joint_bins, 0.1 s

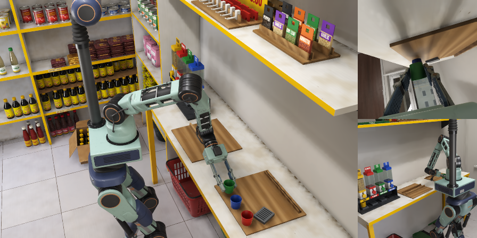R joints 35 61 31 120 68 -86 -14, 440 -291 63, 11 -89 -45, 99 12 1, 43. Torso joints 374. Base. Camera -9 -1430 1226, 17 81 -56, 97 -23 -3

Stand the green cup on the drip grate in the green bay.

127 126 128 132 126 128 129 76 128 128 128 128
